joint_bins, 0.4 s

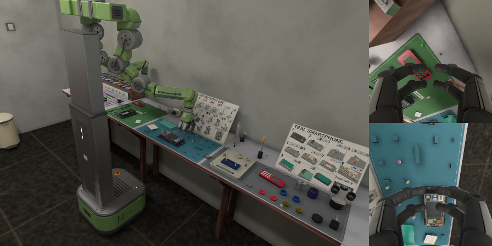R joints 63 -27 69 49 144 111 -100, 248 -528 99, 0 1 -100, -100 -1 0, 18, tips 18 -17 130, 18 17 130, -18 17 130, -18 -17 131. L joints 4 8 35 50 142 120 -82, 536 212 98, -7 -6 -100, 79 -61 -2, 13, tips 19 14 130, 18 -14 131, -18 -14 130, -18 14 130. Torso joints 847. Base. Camera -772 -1308 807, 70 55 -45, 64 -76 7

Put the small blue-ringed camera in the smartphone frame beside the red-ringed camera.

128 128 128 128 128 128 128 36 128 128 128 128 128 128 128 128 128 128 128 128 122 162 84 100 157 75 157 26 128 128 128 128 128 128 128 128 128 128 128 128 128 128 128 128
